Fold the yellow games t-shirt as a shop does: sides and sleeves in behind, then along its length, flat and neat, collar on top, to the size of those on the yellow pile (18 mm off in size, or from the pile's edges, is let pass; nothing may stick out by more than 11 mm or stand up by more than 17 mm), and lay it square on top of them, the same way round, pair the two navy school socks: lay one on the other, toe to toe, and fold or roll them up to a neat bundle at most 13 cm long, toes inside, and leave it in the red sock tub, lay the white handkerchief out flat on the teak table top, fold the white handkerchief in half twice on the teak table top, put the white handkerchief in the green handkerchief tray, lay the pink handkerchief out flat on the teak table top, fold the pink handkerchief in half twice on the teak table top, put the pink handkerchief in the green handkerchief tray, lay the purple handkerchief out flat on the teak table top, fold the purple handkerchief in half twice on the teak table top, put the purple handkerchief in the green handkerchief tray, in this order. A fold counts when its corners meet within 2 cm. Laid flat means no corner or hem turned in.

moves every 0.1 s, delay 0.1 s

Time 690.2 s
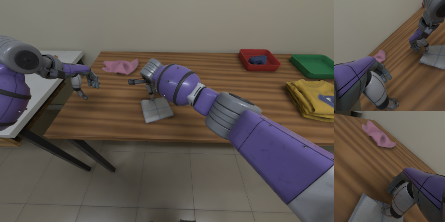C552 R479618369501600494486506599035t515522624i521572625m504572625r487573622e536561295 L426586342499600500475499403050t515485624i521421625m504421626r487421622e391568257 E500552

R499479502e506485507
R503479497e513489506
R511484492500499500500t500499500
R518491488500498500500
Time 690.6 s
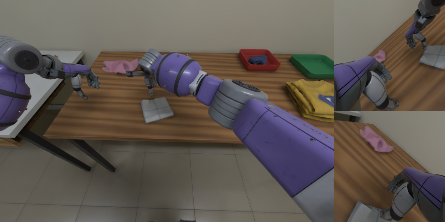C552 R479610371501600495486505599049t515514624i521579625m504579625r487579622e538555298 L426586342500600500475499403050t515485624i521421625m504421626r487421622e391568257 E500552

R524493485499498500500
R527493483499497500500
R528493482499497500500
R528493482498497500500
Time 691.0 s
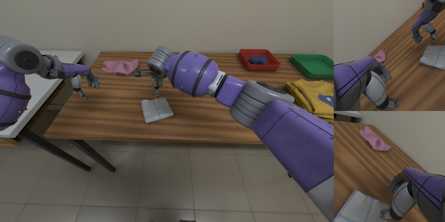C552 R488606365501600495483505598050t515514624i521579625m504579625r487579622e553557297 L426586342500600500475499403050t515485624i521421625m504421626r487421622e391568257 E500552

R525493485
R521494487499498499500
R513497492e516496497
hold
